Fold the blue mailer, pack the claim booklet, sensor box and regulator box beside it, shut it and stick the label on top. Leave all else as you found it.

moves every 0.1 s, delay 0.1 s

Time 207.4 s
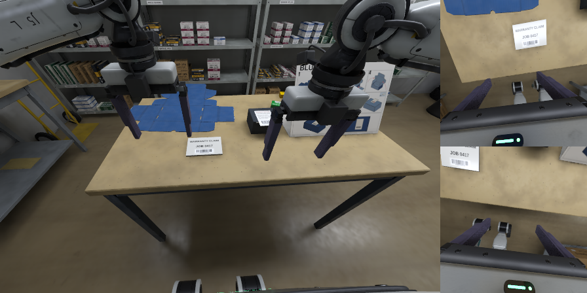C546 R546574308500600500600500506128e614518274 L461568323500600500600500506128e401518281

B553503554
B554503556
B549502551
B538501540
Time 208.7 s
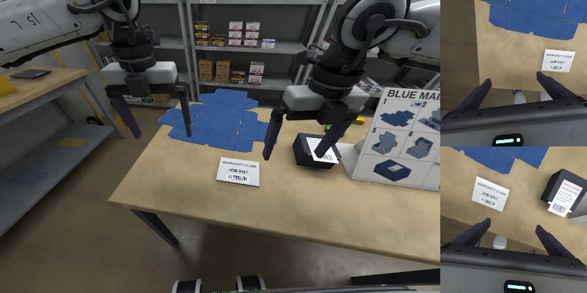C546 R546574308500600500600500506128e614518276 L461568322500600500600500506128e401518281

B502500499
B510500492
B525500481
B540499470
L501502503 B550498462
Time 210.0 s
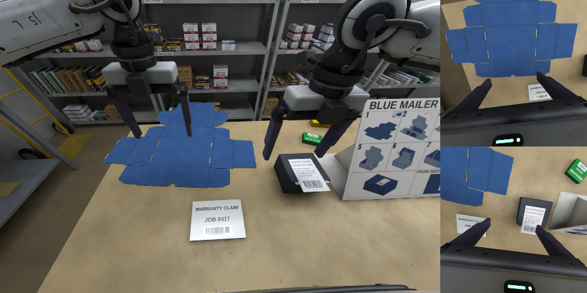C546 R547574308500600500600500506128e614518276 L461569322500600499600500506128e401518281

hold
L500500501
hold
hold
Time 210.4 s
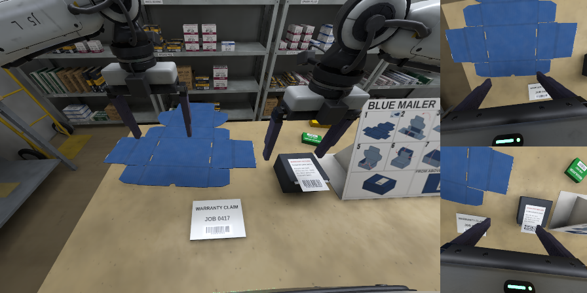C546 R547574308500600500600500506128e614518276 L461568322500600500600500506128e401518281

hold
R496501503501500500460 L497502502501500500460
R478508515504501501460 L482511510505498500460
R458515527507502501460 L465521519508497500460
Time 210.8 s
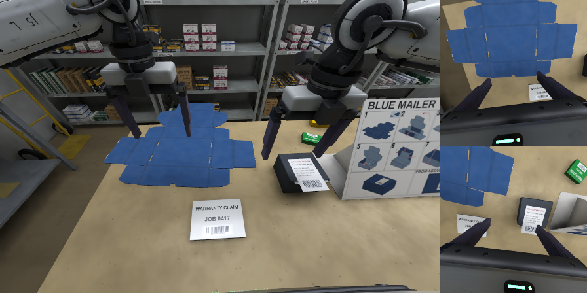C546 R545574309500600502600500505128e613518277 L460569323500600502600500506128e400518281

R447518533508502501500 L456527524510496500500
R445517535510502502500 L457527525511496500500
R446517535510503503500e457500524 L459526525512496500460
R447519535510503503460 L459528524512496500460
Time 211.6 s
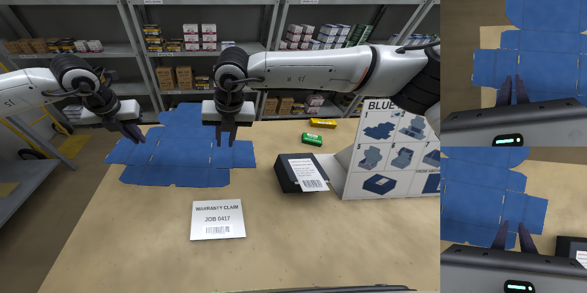C546 R502593338497596527600503498018e577521298 L427595343498594533598496517001e379533265

R489538515509502502500 L497532508508497500500
R497528508506501502500 L500522505505499500500e498505498
R500515503 L500511502503500500500e500500499
Le500500500
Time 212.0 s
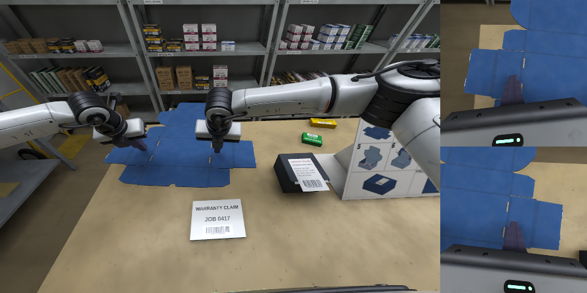C546 R497607343496593537600506496000e571529300 L425607347497591542598495520000e377538263

L500501499
L500500500
R500501500 L500501500
R500508500 L500507500
R500514500 L500514500
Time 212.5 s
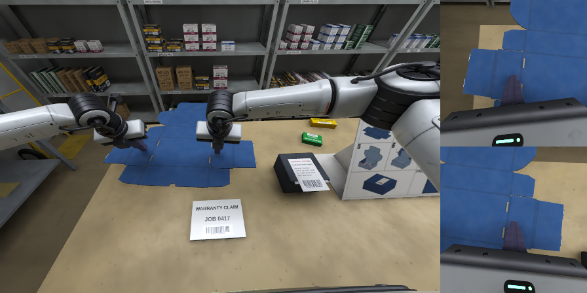C546 R497608343495593537600506496000e571529300 L425607347497590543598494520000e377538263

R500513501 L500513501
R501509500 L501509499
R504505497499499500500 L504505494499501500500
R509505494 L508505487496502499500
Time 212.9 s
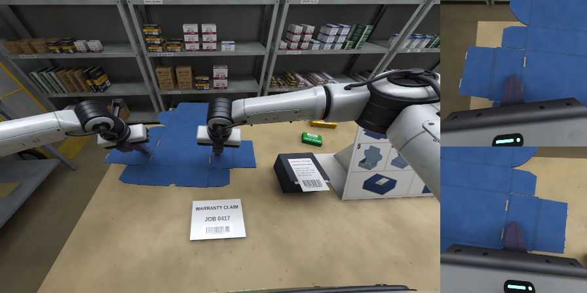C546 R497612344495592538600506496000e571532301 L425612347497590543598494520000e377540263

R515505490497498499500 L514505479494504499500
R519505487496497499500 L519506473493506499500
R522505486496497500500 L521506470493507498500
R521505487496497500500 L520506470492506498500
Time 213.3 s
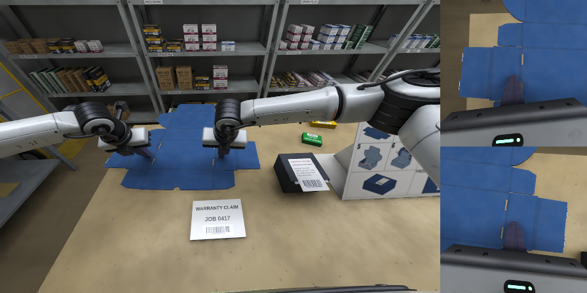C546 R502612340494593535600507499000e577531300 L430612340499592539599494515000e377540262

R518505489496498499500 L517505475493505499500
R513505491 L513505481494504499500
R508505494498499499500 L507505489
hold
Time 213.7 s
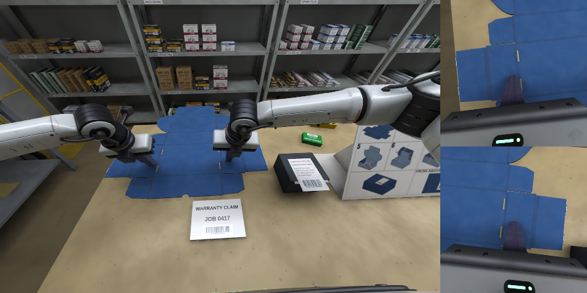C546 R508612336492594532600507502000e585531297 L436612331503595532600494508000e376539262

hold
hold
R508493512496500498500 L492493511496501501500
R514483526494499497500 L482483526494501502500
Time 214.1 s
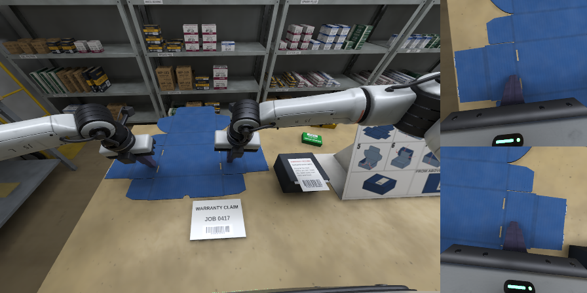C546 R509612336492595531600507503000e585531297 L437612330504595530600494507000e376539262

R517483539494499497500 L474483539494501501500
R518491544494499497500 L470491542495500501500
R519496547495499498500 L468496545495500502500
R519500546495499498500 L470499545495501502500
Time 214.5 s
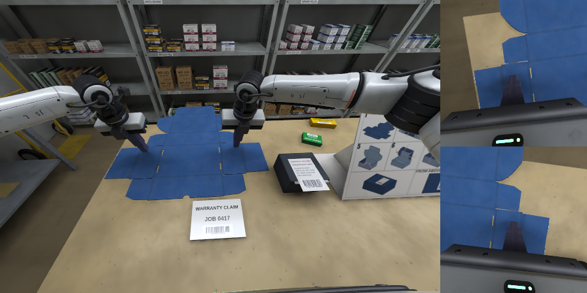C546 R517606353496598521600503504000e583530298 L425606347502598521600497507000e382537268

R516510541495499498500 L475510541496501502500
R510521534496499497500 L481521535496500502500
R503520520498499498500 L491521521
R498513507 L501513507500500502500
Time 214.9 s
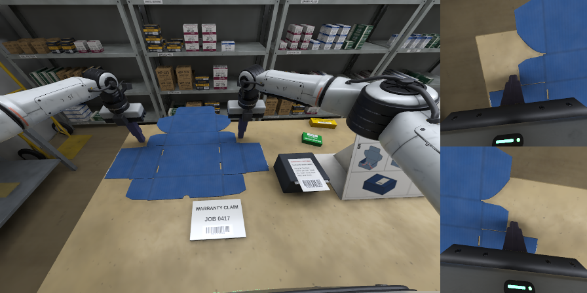C546 R522612369499599513600501506000e571535301 L416612363501599513600499506000e395539280

R495505500 L506505500
R492502499 L508503501
R490502500 L509502501
R491501500 L510501501
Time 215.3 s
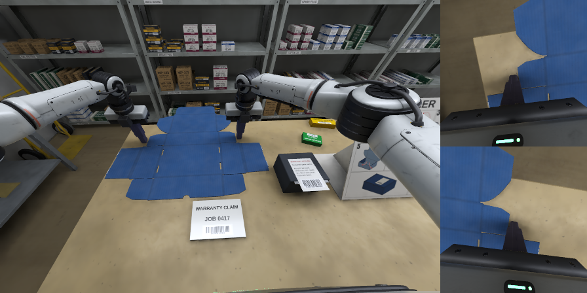C546 R521613370500599514600499506000e567537301 L417613364498599513600501506000e398541283

R494498500 L507498501
R495494500 L505494501
R494488499 L506489501
R492484499 L507485501
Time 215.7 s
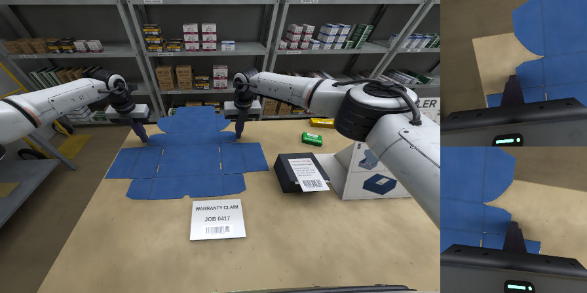C546 R520612370500599514600499506000e565537301 L418612364498599513600501506000e398540283

R490483499500499503500 L510483501501501497500
R488483499500499505500 L512482501501501494500
R483482499500499507500 L517482501501501493500
R478483498500499508500 L522483501500501492500
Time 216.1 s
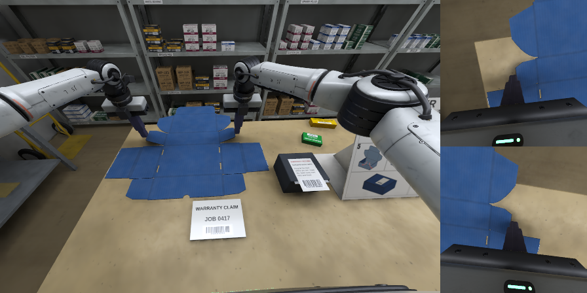C546 R518605370498599514600501506000e565534301 L420605364501599514600498506000e398537282

R472487498499499509500 L528487502500502492500
R467492498499499509500 L533492502500502492500
R465499498499498508500 L534499502500501491500
R467501498500498509500 L532501502501501490500
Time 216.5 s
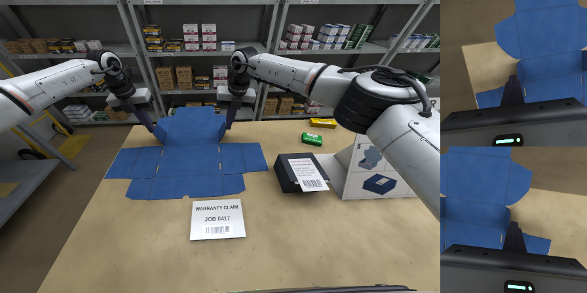C546 R506599369485598513599514508000e563532301 L432599365513598514599487504000e399536283

R469505498500499510500 L531506502501501490500
R472510498500499509500 L529510502500501491500e505507503
R475515499500499508500 L525515502500501492500
R478518499499499508500 L521517501501501493500
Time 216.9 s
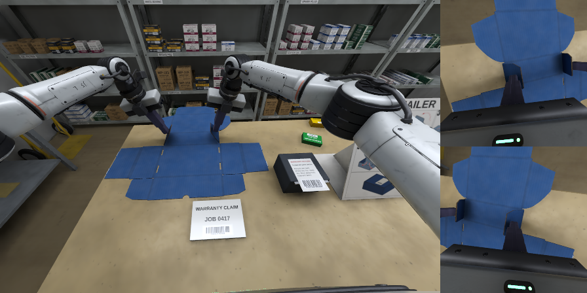C546 R493602368472595512596527510000e559536301 L445602365526595515596473502000e401539284

R484520499499499506500 L515520500501501495500
R490520499500500503500 L510520500500501497500
R495517500 L505517501500500498500
R499512500 L501513500
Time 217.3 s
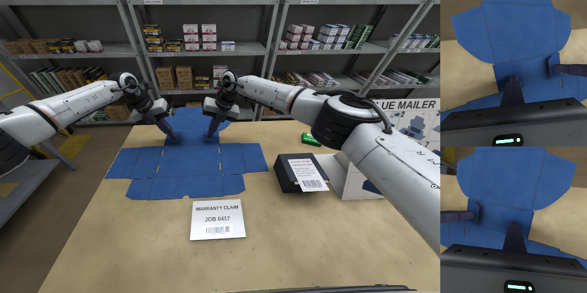C546 R487610368465593511594534510000e557542301 L451610366533593515594467501000e402544285

R502507500 L498508500
R504504500 L496505500
R507492500 L494492500499500502500
R510477501500500497500 L490477499499500503500
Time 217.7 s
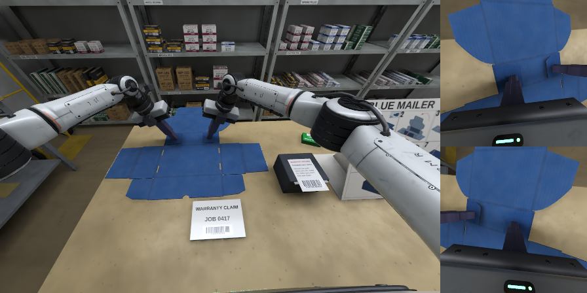C546 R487611368465593511593534510000e557543301 L451611366534593515594466501000e402546285

R514467501500500496500 L486467499500500504500
R518467501500500495500 L481467499500499504500
R523473502500501494500 L477473499500499505500
R525477502500501494500 L476477499500499507500
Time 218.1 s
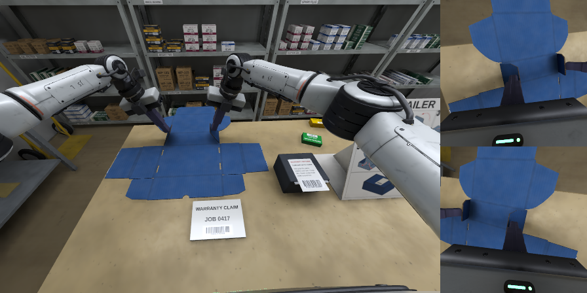C546 R494598368471595512595528510000e560536302 L443598365528595515596471502000e401539284

R524479501500501493500 L477480498499499508500
R521482501500501492500 L479482499499499508500
R511490500500501494500 L487490499499499506500
R503497500 L496497500
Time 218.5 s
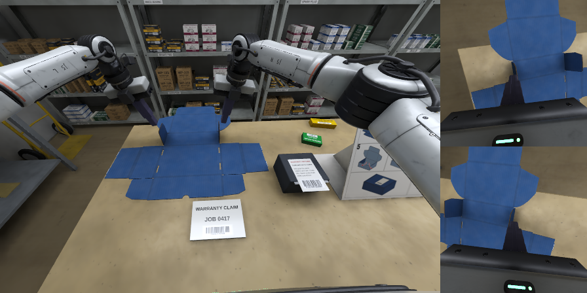C546 R504590369481597513598518508000e562530301 L434590365517597515598482503000e400533284

hold
hold
hold
R507506482500500499500e524495498 L495506481500500501500
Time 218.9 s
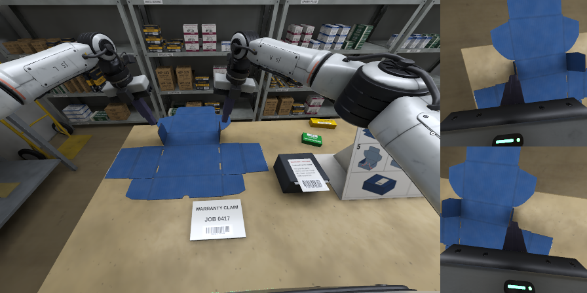C546 R504589369482598512598517508000e562529301 L434590365516598514599483504000e400532284

R515511464501500497500 L489511463500500503500
R519513454501501496500 L486513453500500503500
R519513454500501496500 L487513453500500503500e465501469
R519515455499500496500 L486515453499500503500
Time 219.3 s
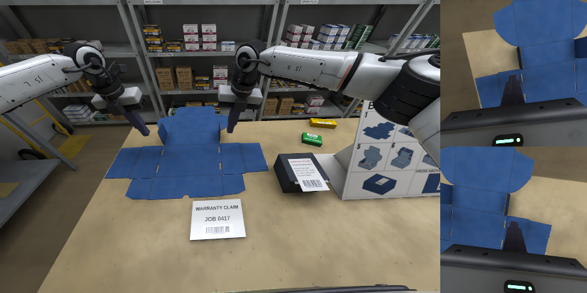C546 R510594354486598514599513507000e576526299 L429594350512598515599487504000e388534275

R519514454499500496500 L486514452499500504500
R518514453499501497500 L486515452498500504500
R519514454499501496500 L486514453498499503500
R519514454499501496500 L487514453499499503500
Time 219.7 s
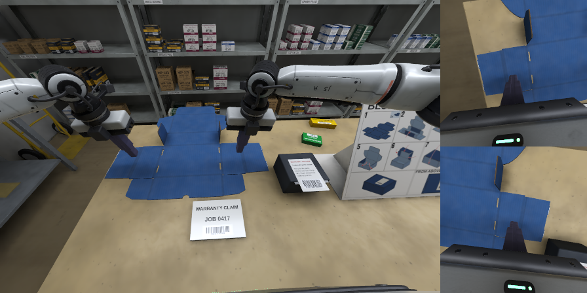C546 R517599337491599514599508507000e590526294 L424599332507599515600493504000e376535261

R518515455499500496500 L487516453499500504500
R515523460499500496500 L490523459499500504500
R510530467499501496500 L493530467499500504500
R504525480 L498525481
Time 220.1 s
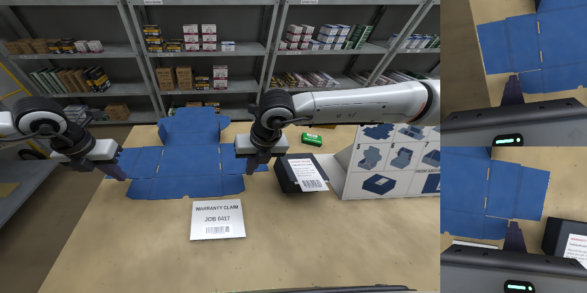C546 R525609316498599514600502506000e598527291 L419609311501599515600499505000e368538247

R498515493 L502515493
R494506499e492499504 L506506499499500500500
R492502500 L508503501
R491502500 L510502501
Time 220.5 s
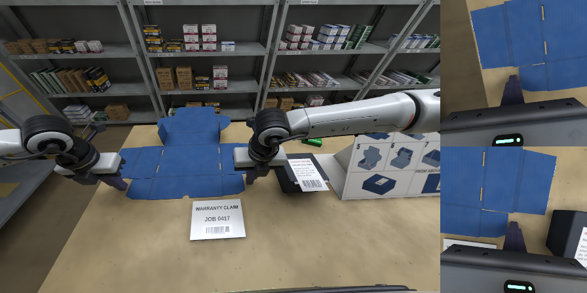C546 R524614313500599514600500505000e597530292 L419614308498599514600501505000e367540245

R491501500 L511502501e502497507
R492498500 L508499501
R495495500 L506495501
R494489500 L507489501
